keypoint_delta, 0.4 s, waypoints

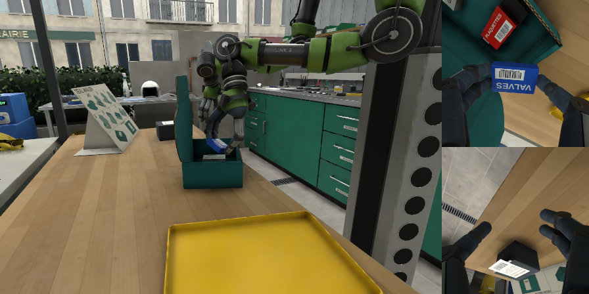R -55 193 1088, -14 98 12, -45 4 -89, 65, tips 0 -42 146, 12 41 147, -12 40 146. L -5 187 649, -32 94 8, 58 26 -77, 54, tips 0 35 145, 12 -37 147, -12 -37 147. Base. Camera 316, -1 29 96, 100 2 0

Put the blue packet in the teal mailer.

R500500500498500496503500504t500500500i500501500m500500500 L483499542479493499567522503t500490498i500510499m500509499 B500500500
